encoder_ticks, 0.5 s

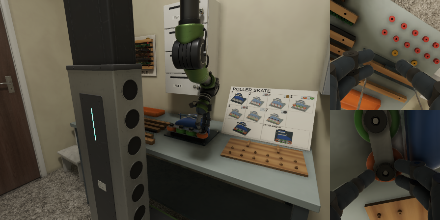R joints -8 -6 79 9 -111 13, 321 -172 87, 1 0 -100, 100 -8 1, 25, tips 0 -21 145, 12 20 147, -12 20 147. L joints 52 -17 121 -35 -84 -121, 219 500 278, 0 0 -100, -40 92 0, 28, tips 0 23 146, 12 -22 146, -12 -22 146. Torso joints 823. Base. Camera -499 -523 426, 79 56 -26, 58 -82 -3
1960,1975,2948,2146,781,2192,25,0,-21,145,12,20,147,-12,20,147,2640,1860,3420,1653,1098,672,28,0,23,146,12,-22,146,-12,-22,146,823,0,0,2048

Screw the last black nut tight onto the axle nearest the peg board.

1781,1934,2987,1716,909,1520,25,0,-21,145,12,21,147,-12,20,147,2640,1860,3420,1653,1098,671,28,0,23,146,12,-23,147,-12,-22,146,823,0,0,2048
